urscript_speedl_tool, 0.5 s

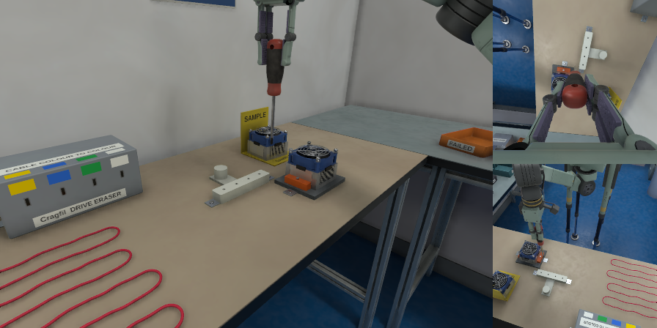R 59 29 611, -1 100 0, -80 -1 60, 33. Base. Camera 1128, 0 40 92, 100 -1 0

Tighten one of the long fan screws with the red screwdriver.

speedl(in_tool([-0.096, -0.036, 0.023, 0.01, -0.01, -1.66]), a=5)
rq_move(205)
set_base([0.000, 0.000, 0.000])
